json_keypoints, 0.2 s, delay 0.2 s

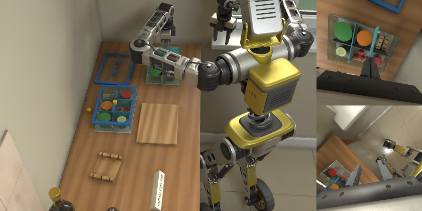R 353 -47 171, 0 0 -100, -83 -55 0, 48. L 488 176 114, 0 0 -100, 88 -47 0, 2. Base. Camera -888 872 1305, 63 -30 -72, -44 -90 -2
{"right": {"points": [352.2, -46.3, 290.9, 380.9, -28.0, 170.9, 324.4, -65.5, 170.8]}, "left": {"points": [487.7, 176.6, 233.6, 497.5, 171.1, 113.7, 478.3, 181.4, 113.6]}, "base": [0.0, 0.0, 0.000]}

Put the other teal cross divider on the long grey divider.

{"right": {"points": [352.5, -46.2, 290.7, 381.1, -27.9, 170.7, 324.6, -65.4, 170.7]}, "left": {"points": [489.0, 172.6, 230.5, 497.6, 167.1, 110.5, 480.5, 177.6, 110.5]}}
